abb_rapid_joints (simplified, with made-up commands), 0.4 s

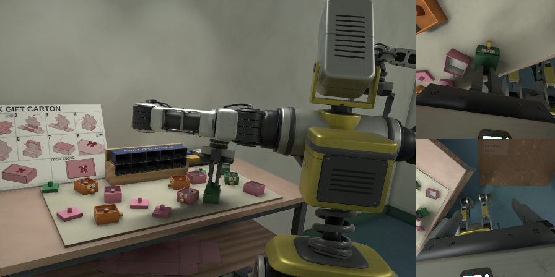R joints 148 45 -116 107 -48 97 -125, 352 -197 342, 0 0 -100, 0 -100 0, 110. L joints 78 79 -87 132 -88 95 -136, 265 305 75, -24 5 -97, -14 -99 -1, 12. Torso joints 366. Base. Camera -832 280 490, 97 5 -23, 7 -99 9
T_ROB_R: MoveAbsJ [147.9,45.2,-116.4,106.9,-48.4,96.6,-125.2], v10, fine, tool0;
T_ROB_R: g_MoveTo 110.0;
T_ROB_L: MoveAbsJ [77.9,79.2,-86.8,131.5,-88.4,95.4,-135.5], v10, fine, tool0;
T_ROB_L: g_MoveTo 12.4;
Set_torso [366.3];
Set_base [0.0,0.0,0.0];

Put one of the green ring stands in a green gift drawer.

T_ROB_L: MoveAbsJ [74.2,78.4,-89.0,130.4,-92.8,91.5,-135.9], v80, fine, tool0;
T_ROB_L: g_MoveTo 0.0;
